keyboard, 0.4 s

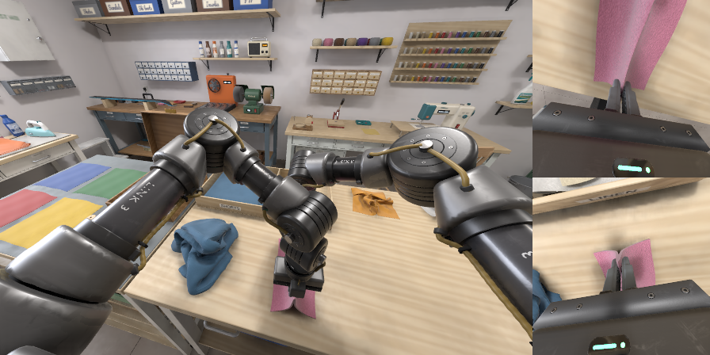R 108 522 412, 0 100 0, 99 0 -16, 5. L 75 522 217, 0 100 0, 99 0 -16, 5. Base. Camera 1451, 0 57 82, 100 0 0

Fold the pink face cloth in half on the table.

R> a11 r34 w5 e2 j1 x1 L> a16 r34 w7 e2 x1
